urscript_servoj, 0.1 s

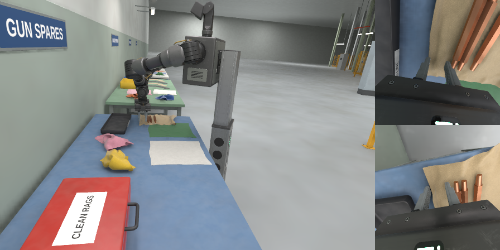R joints 80 6 -123 70 -55 2 39, 546 -115 826, -1 0 -100, -88 -48 1, 36. L joints 72 -1 -109 75 -67 -13 105, 470 15 826, 0 0 -100, -88 -48 0, 36. Torso joints 845. Base. Camera -291 1475 1351, 26 -91 -32, -95 -30 7
servoj([1.3910, 0.1058, -2.1485, 1.2153, -0.9540, 0.0325, 0.6758]) # right
rq_move(171) # right
servoj([1.2598, -0.0181, -1.9106, 1.3138, -1.1720, -0.2218, 1.8389]) # left
rq_move(171) # left
set_torso([0.845])
set_base([0.000, 0.000, 0.0000])

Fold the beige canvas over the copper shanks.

servoj([1.3881, 0.1049, -2.1493, 1.2113, -0.9516, 0.0312, 0.6741]) # right
servoj([1.2562, -0.0189, -1.9121, 1.3104, -1.1690, -0.2242, 1.8366]) # left
set_base([0.000, 0.000, -0.0003])
